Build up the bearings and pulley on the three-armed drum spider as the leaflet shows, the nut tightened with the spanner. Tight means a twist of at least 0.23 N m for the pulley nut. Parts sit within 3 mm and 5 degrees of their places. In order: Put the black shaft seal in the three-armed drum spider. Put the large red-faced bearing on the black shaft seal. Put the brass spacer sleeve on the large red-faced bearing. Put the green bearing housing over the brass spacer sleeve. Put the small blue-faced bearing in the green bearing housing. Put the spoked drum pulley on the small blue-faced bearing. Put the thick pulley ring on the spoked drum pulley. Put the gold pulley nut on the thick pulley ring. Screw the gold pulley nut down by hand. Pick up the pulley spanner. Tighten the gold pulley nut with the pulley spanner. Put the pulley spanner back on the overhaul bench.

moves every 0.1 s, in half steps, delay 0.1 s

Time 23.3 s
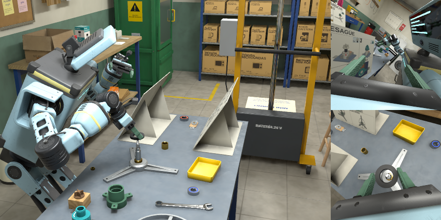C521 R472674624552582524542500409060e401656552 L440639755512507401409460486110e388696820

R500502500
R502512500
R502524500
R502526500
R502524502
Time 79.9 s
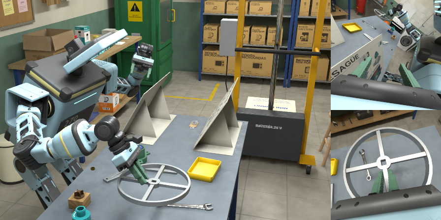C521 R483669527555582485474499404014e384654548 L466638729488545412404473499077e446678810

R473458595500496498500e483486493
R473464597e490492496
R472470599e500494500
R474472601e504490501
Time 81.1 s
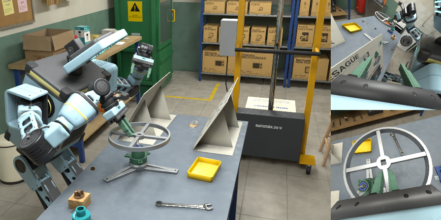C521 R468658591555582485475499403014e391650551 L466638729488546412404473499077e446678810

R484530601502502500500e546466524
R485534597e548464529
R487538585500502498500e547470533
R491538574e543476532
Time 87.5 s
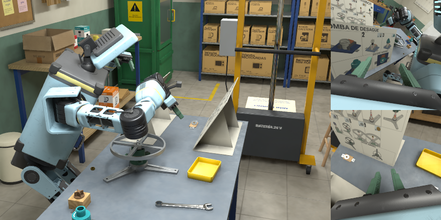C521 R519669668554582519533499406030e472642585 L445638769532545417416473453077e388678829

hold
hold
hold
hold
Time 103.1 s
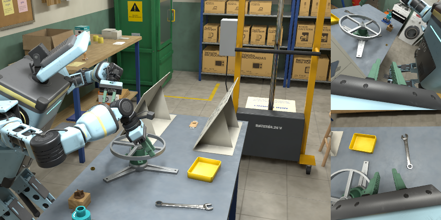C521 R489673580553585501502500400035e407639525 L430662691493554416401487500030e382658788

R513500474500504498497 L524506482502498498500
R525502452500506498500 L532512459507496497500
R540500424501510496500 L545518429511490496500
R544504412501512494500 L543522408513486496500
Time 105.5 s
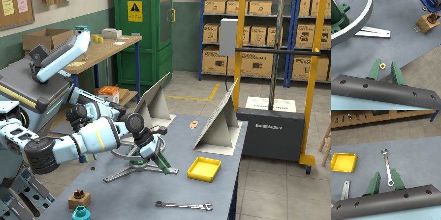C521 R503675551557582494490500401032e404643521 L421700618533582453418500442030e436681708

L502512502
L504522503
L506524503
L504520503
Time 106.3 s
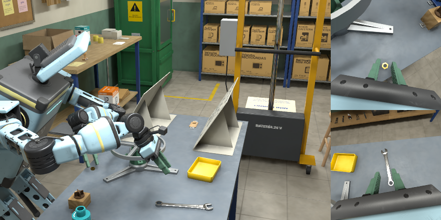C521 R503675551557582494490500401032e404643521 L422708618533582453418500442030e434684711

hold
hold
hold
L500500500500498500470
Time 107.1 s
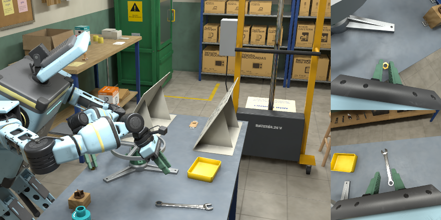C521 R503675551557582494490500401032e404643521 L422710618533582454419500442016e434685712

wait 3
L505478515
L514458533500498500500
L524452557
L531456577500498500500
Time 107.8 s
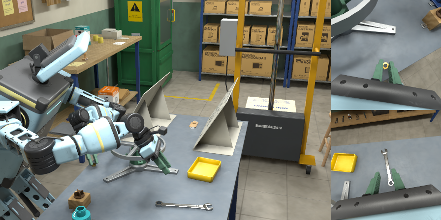C521 R503675551557582494490500401032e404643521 L423705622534582453419500441016e435683715

L538452584
L541448580
L547438565502496500500e497444573
L555430546
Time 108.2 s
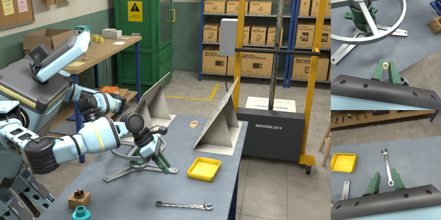C521 R503675551557582494490500401032e404643521 L431694639534582453420500441016e434675733

L562424519502494500500
L564424495500492500500
L568432473500492500500
L572442458500492500500
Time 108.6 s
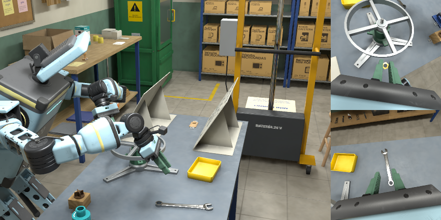C521 R503675551557582494490500401032e403643521 L444678644536582456422500437016e436663738

L576450448500492500500
L573462442500492498500
L567484445498492498500
L555508451498494498500
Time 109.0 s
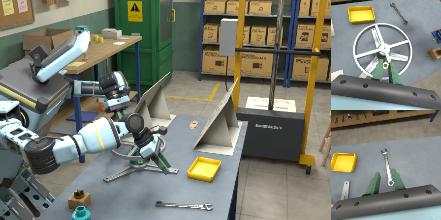C521 R503675551557582494490500401032e404643521 L460667633538583458426500433016e441656725

L536524470498496498500
L517534487
L505530497500498500500
L502522498
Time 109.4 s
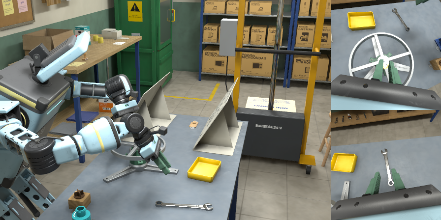C521 R503675551557582494490500401032e404643521 L468671626540582459428500430016e442657719

hold
L500504500
hold
hold
L507504495
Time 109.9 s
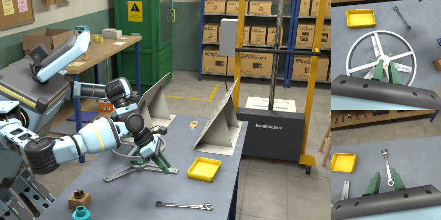C521 R503675551557582494490500401032e404643521 L468674626540582459429500430016e442659719

L516506489
L519508487
L514506490
L507506493
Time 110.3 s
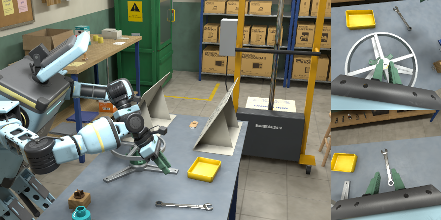C521 R503675551557582494490500401032e404643521 L471675624540582459429500430016e442659717

L502506498
L500510500
L500512500
L500516500
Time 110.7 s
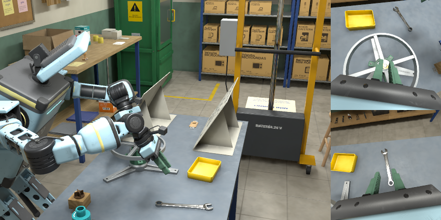C521 R503675551557582494490500401032e404643521 L472676623540582459429500430016e442660717

L500518500
L500512500
L500510500500500500500
hold
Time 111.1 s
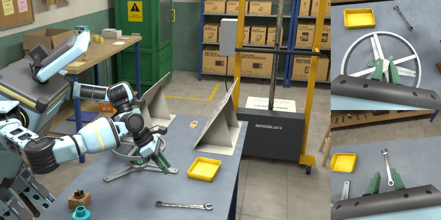C521 R503675551557582494490500401032e404643521 L472678623540582459429500430016e442661717

hold
L500506500502500500518
L500502500
L500498500
hold
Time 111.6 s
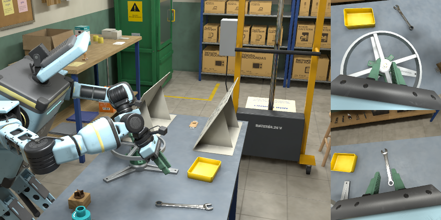C521 R503675551557582494490500401032e404643521 L472679623540582459429500430034e442661717

hold
hold
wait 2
L500500500505500507500
L502502500512500514500
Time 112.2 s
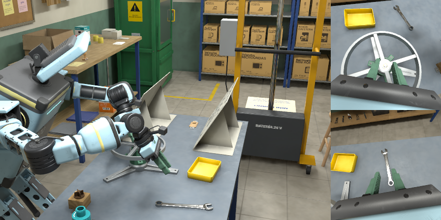C521 R503675551557582494490500401032e404643521 L472679623540582459429500430034e442661717

L502502498519500518500
L500504500522500522500
L500504500524500525500
L498504502524500525500
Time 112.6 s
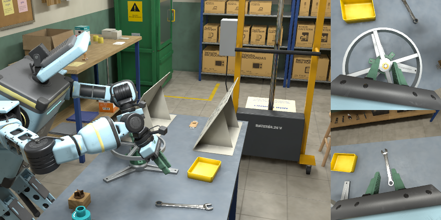C521 R503675551557582494490500401032e404643521 L472679623529591470429500430034e443656710

L495502503524500523500
L495502505522500522500
L495502503521500522500e499464461
L495502503519500520500e498458465
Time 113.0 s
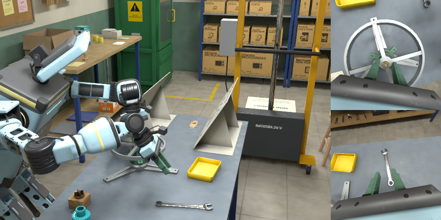C521 R503675551557582494490500401032e404643521 L471680624512598487429500430034e443651700

L497500504516500515500
L499502504510492510500e497474481
L500502502505456505500e499460494
L502500500502416500500
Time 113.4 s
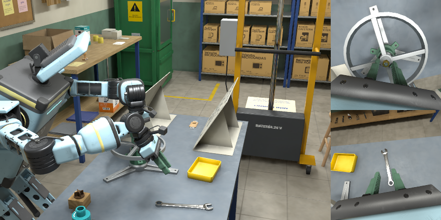C521 R503675551557582494490500401032e404643521 L471680624500600499430499428034e442644694

L500500500500398500500
L500500500500396500500
L500500500500396500500
L500500500500396500500
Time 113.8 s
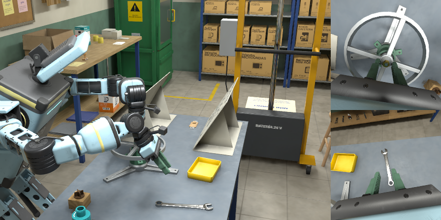C521 R503675551557582494490500401032e404643521 L471680624500600500492500400034e442640694

L500500500500396500500e500494502
L500500500500394500500
L500500500500394500500
L500500500500400500500
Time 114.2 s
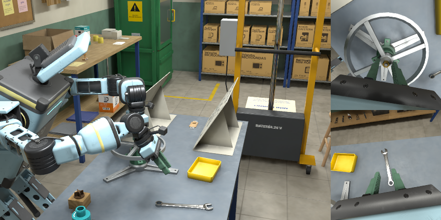C521 R503675551557582494490500401032e404643521 L471680624500600500565500424034e442639694

L500500500500426500500
L500500500500456500500
L500500500500480500500
hold
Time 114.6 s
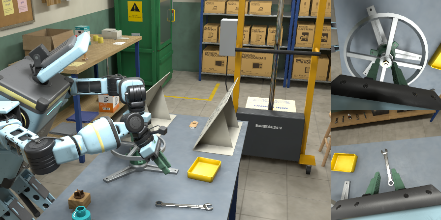C521 R503675551557582494490500401032e404643521 L471680624500600500596500471034e442639694

hold
L500500500500500500492
L498500498500500500466
hold
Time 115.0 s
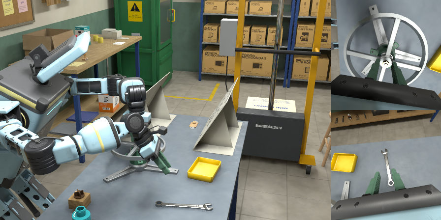C521 R503675551557582494490500401032e404643521 L471680624500600500596500473026e442639694

hold
hold
L498500498500506500500
L498500498500544500500
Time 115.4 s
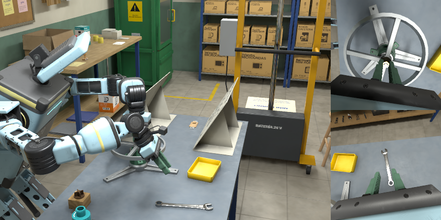C521 R503675551557582494490500401032e404643521 L471680624500600500596500473016e442639694

L498500498500584500500
L498500498500602500500
L498500498500606500500
L498500498500606500500
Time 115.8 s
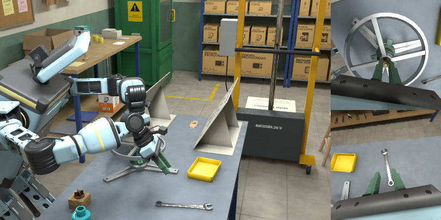C521 R504675551557582494490500401032e404643521 L471680624500600500564500423016e442639694

L498500498500606500500
L498500500500606500500
L498500500500606500500
L498500500500608500500
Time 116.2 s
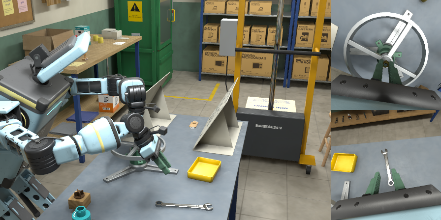C521 R504675551557582494490500401032e404643521 L471680624500600500491500400016e442639694

L498500500500608500500
L498500500500606500500
L498500500500606500500
L498500500500606500500
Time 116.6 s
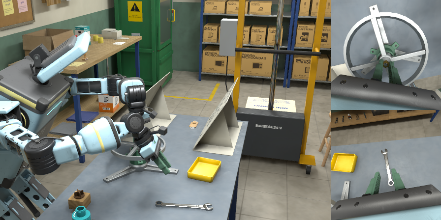C521 R503675551557582494490500401032e404643521 L471680624500600500423500437016e442639694

L498500502500606500500
L498500502500606500500
L500500502502604500500
L500500502502604500500
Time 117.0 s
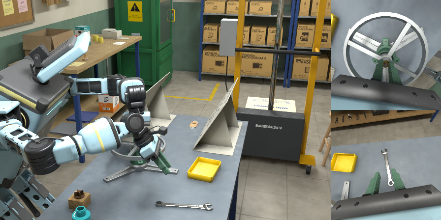C521 R504675551557582494490500401032e404643521 L471680624500600499401500511016e442639694

L500500502500606500500
L500500502500606500500
L500500500500604498500
L500500500500604498500
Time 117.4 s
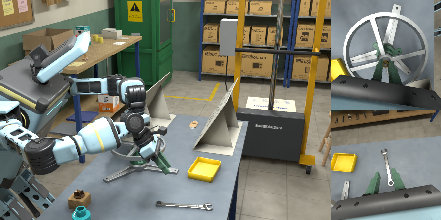C521 R503675551557582494490500401032e404643521 L471680624500600499438500578016e442639694

L500500500500604500500
L500500500500604500500
L500500500500606498500
L500500500500606498500
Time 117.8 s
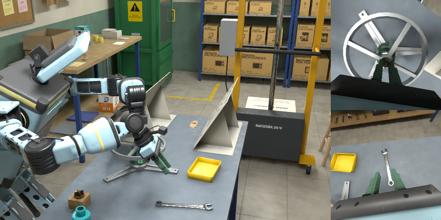C521 R503675551557582494490500401032e404643521 L471680624500600500511501599016e442639694

L500500500500602498500
L500500498500588500500
L500500498500570500500
L500500498500540498500
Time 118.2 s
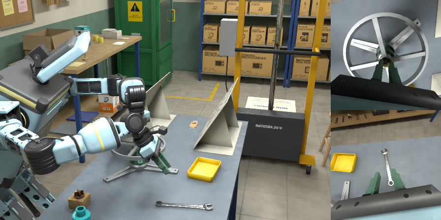C521 R503675551557582494490500401032e404643521 L471680624500600500573500568016e442639694

L500500498500514500500
hold
hold
L500500498500500500510
hold
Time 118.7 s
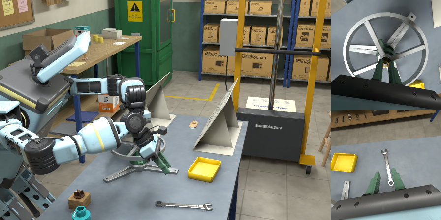C521 R503675551557582494490500401032e404643521 L471680624500600500581500559016e442639694

hold
hold
L500500500500492500500
L500500500500456500500
